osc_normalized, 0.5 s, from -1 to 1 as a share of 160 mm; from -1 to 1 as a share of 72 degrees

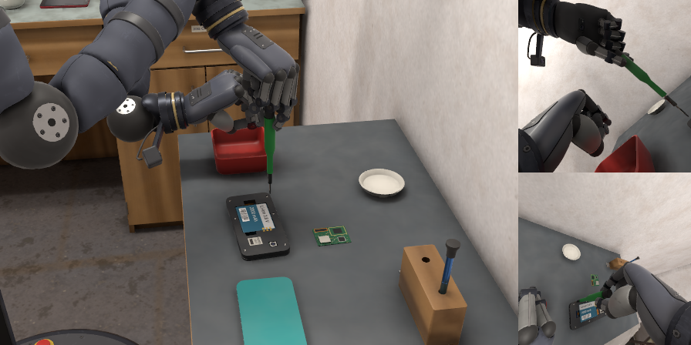R 464 -39 1023, -1 -13 -99, 93 -37 3, 3, tips 17 34 124, 16 59 125, 6 45 63, -10 43 56, -22 42 50. L 461 76 962, 84 25 -49, -51 3 -86, 0, tips 21 -44 80, 18 -48 125, 6 -43 74, -10 -40 67, -22 -39 60. Base. Camera 509 -868 1489, -6 83 -56, 100 7 -1

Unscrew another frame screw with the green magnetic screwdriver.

[-0.016, -0.001, -0.003, -0.007, 0.007, 0.000, 1.00, -0.009, 0.001, -0.005, 0.000, 0.000, 0.000, 0.000, 0.000, 0.000, 0.000, 0.000, 0.000, 0.000, 0.000, 0.000, 0.000, 0.000, 0.000, 0.000, 0.000, 0.000, 1.00, 0.000, 0.000, 0.000, 0.000, 0.000, 0.000, 0.000, 0.000, 0.000, 0.000, 0.000, 0.000, 0.000, 0.000, 0.000, 0.000, 0.000, 0.000]
